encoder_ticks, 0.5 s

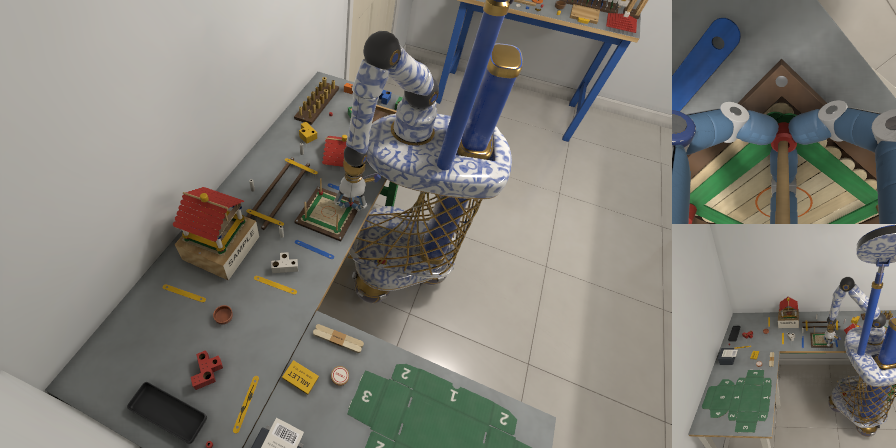R joints -55 39 1 134 -8 7 -27, 235 264 14, 0 0 -100, -1 100 0, 10, tips 0 -13 132, 12 6 132, -11 6 131. Torso joints 583. Base. Camera 140 1222 1183, 9 -59 -80, -98 -19 3
1419,2491,2064,3573,1963,2126,1742,10,0,-13,132,12,6,132,-11,6,131,583,0,0,2048

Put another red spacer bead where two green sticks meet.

1421,2483,2065,3576,1962,2132,1742,12,0,-15,132,13,6,132,-12,7,131,583,0,0,2048
